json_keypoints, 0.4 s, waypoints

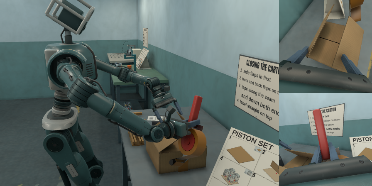R 576 -422 269, 91 41 1, 41 -90 15, 22. L 543 -171 190, 37 -54 -76, -93 -29 -24, 109. Base. Camera 234 -1321 667, 12 95 -28, 99 -13 -1
{"right": {"points": [466.9, -472.1, 268.0, 567.5, -403.5, 266.2, 584.6, -441.2, 272.5]}, "left": {"points": [499.5, -106.7, 281.3, 483.5, -190.0, 174.7, 603.2, -152.1, 205.3]}, "base": [0.0, 0.0, 0.000]}

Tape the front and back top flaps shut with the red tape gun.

{"right": {"points": [458.8, -450.1, 231.3, 568.2, -410.0, 261.7, 572.5, -429.2, 265.0]}, "left": {"points": [512.9, -103.7, 243.1, 471.6, -188.9, 144.9, 595.3, -150.6, 145.0]}, "base": [0.1, -0.2, 0.000]}
